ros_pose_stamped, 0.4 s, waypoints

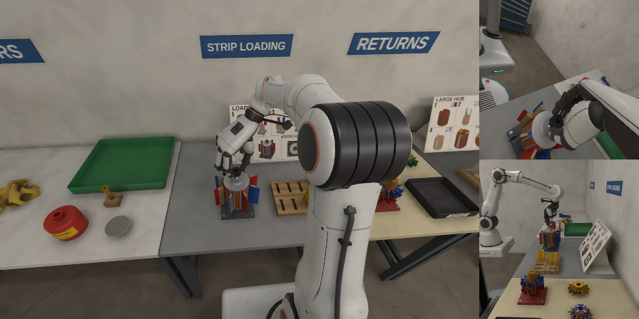R 519 117 227, 0 0 -100, -45 89 0, 29, tips 21 41 176, 34 90 178, 9 92 178, -15 61 79, -31 59 72. Base. Camera 24 150 756, 72 -6 -69, -9 -100 0
pose: {position: {x: 0.5190, y: 0.1169, z: 0.2273}, orientation: {x: 0.231, y: -0.973, z: 0.000, w: 0.001}}
gripper: {position: 0.0292}
thumb: {thumb_x: 0.0215, thumb_y: 0.0406, thumb_z: 0.1764}
index: {index_x: 0.0339, index_y: 0.0899, index_z: 0.1782}
middle: {middle_x: 0.0089, middle_y: 0.0921, middle_z: 0.1781}
ring: {ring_x: -0.0146, ring_y: 0.0606, ring_z: 0.0795}
little: {little_x: -0.0312, little_y: 0.0594, little_z: 0.0720}
base: {forward: 0.0000, left: 0.0000, turn_left: 0.000}

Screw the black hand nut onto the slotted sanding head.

pose: {position: {x: 0.5194, y: 0.1160, z: 0.2233}, orientation: {x: 0.231, y: -0.973, z: 0.000, w: 0.000}}
gripper: {position: 0.0139}
thumb: {thumb_x: 0.0222, thumb_y: 0.0513, thumb_z: 0.1738}
index: {index_x: 0.0329, index_y: 0.0848, index_z: 0.1761}
middle: {middle_x: 0.0087, middle_y: 0.0859, middle_z: 0.1759}
ring: {ring_x: -0.0148, ring_y: 0.0605, ring_z: 0.0796}
little: {little_x: -0.0305, little_y: 0.0594, little_z: 0.0719}
